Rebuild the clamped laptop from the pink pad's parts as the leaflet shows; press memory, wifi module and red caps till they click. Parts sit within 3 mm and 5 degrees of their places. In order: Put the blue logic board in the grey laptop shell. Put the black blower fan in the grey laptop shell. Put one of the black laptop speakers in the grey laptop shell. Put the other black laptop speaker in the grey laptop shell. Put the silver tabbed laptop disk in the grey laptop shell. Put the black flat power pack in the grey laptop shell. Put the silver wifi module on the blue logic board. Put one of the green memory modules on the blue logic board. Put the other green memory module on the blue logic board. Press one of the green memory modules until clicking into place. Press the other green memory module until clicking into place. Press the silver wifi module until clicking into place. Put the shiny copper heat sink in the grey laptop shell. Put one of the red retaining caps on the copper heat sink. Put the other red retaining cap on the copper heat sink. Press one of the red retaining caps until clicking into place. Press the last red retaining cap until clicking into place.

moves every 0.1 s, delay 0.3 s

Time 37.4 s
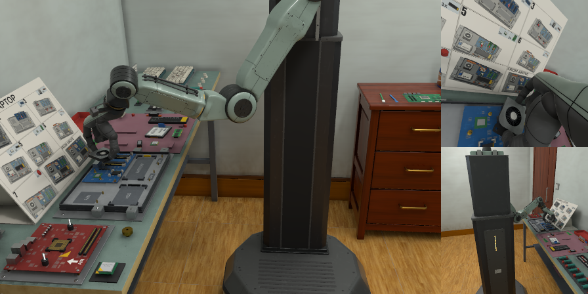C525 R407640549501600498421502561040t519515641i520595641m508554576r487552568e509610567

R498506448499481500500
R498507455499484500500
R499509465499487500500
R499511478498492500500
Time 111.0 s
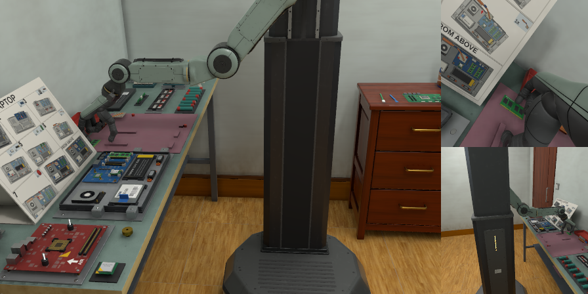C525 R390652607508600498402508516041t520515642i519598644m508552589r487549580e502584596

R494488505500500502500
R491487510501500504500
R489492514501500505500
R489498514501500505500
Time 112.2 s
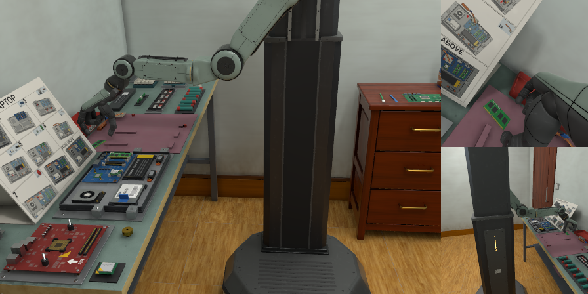C525 R389648613500600500401500516042t519514643i519598644m508552589r487549580e504586598

R499499488500514500500t502509490i502491491
R498505488500514500500t500502499i500501500
R498508491500511499500t500502501i500499500m500500498r500500498
R499505495500506499500t501500498i501498498m500500501r500499500
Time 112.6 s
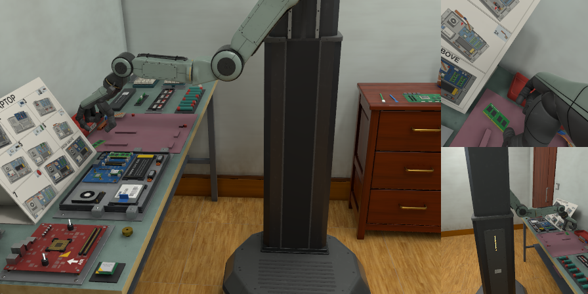C525 R388645611500600500403500525032t521520634i521592635m508552589r487549580e504586596

Rt501502497i501497497m500500501r500500501
R501500500t501502498i501498499
Rt500502500i500497500
R500501500t500501500i500498500
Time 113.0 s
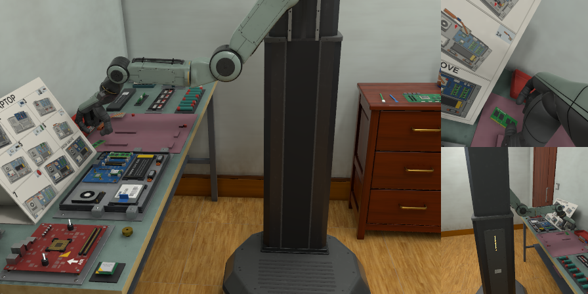C525 R388647607500600500408500540027t521524631i522589632m508552588r487549579e503585593

R498508496
R497515493i500499500
R497517493t500503499i500496499m500500498r500500498
R498516495501500501500t501500500i500499500m500501500r500500499
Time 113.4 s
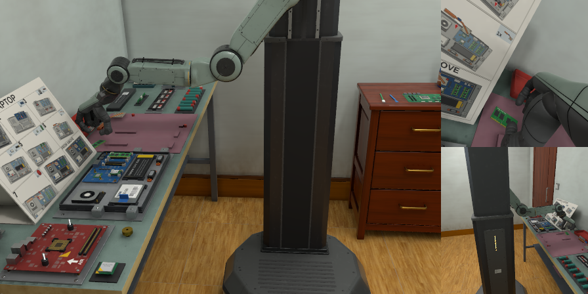C525 R388647607500600500408500540023t522526629i523585630m508552590r487549580e503585593

R500512497t500501500i500501500r500500501
R500507499m500500501r500500501
R500504500
R500503500
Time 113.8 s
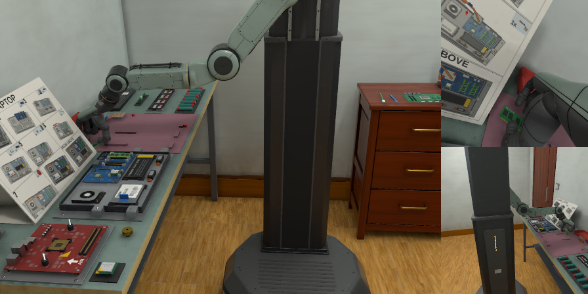C525 R386654604500600500408500540020t522528628i523582630m508552589r487549579e501584591

hold
hold
Rt500501500i500499500
R500499500t500505500i500495500
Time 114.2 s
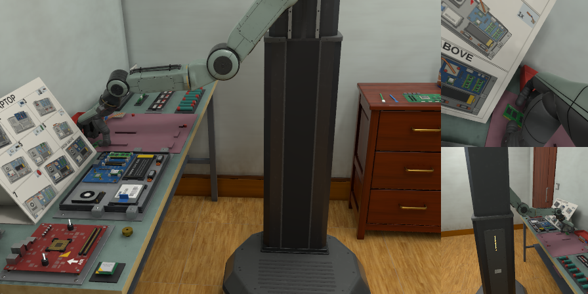C525 R386657604500600500408500540021t522528628i523584630m508553590r487549580e501584591

hold
Ri501495500
Ri501495500
Rt500501500i501495500
Rt500502500i500495500
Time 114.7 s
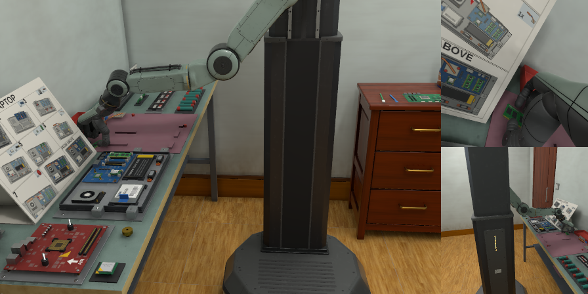C525 R386657604500600500408500540014t522533628i523580630m508553590r487549580e501584591

Rt500503500i500495500
Rt500504500i500500501
Rt500504500i500502500
R501498500t500503500
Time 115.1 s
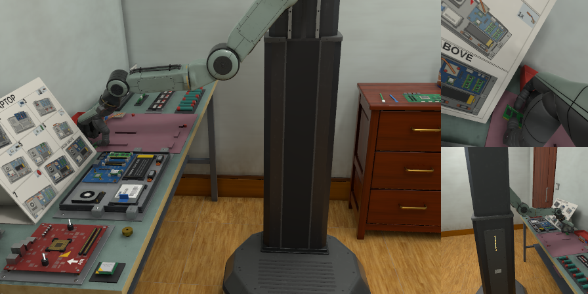C525 R386657604500600500408500540010t522534628i524574630m508552590r487549580e501584591

R501495500t500503500
R500490500t500503500
R500487500t500504500
R500485500
